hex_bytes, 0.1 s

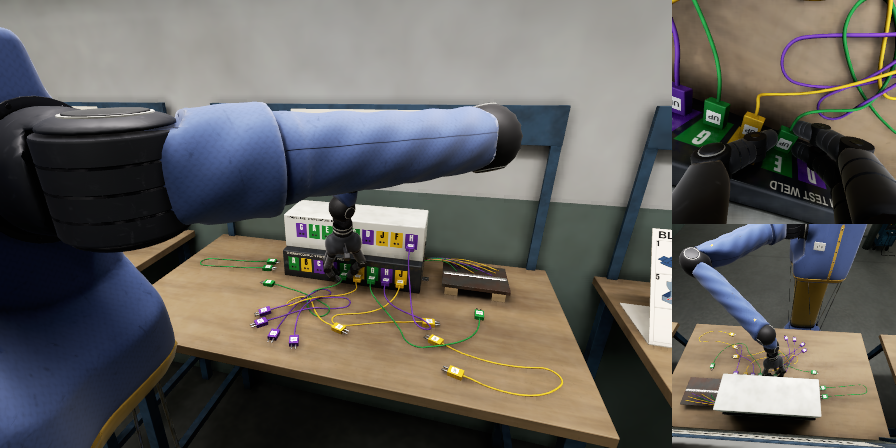R 17 615 1064, 2 97 26, -100 4 -6, 17, tips 0 -19 175, 15 20 177, -15 21 178. Base. Camera 667, -1 38 92, 100 2 0

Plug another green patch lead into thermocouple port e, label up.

7FD8077D58037FF7EFCDC8007E7802800818801800814805800800800
